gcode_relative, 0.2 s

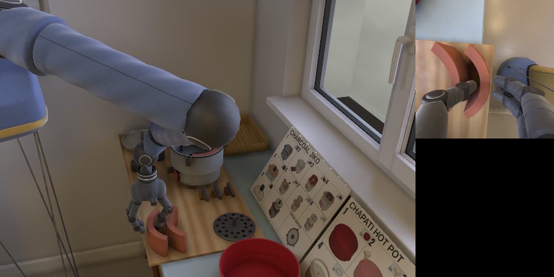R 387 -323 854, -1 0 -100, -96 28 1, 33, tips 0 -29 176, 15 27 178, -15 27 178. Camera -96 -1410 1847, 47 73 -50, 84 -54 1

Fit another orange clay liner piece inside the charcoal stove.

G91 G1 X0.0 Y0.0 Z0.0 A0.0 B0.0 C0.0 S26.7
M100 (thumb) 0.0 3.6 0.0
M100 (index) 0.0 -4.6 0.1
M100 (middle) 0.0 -4.1 0.1
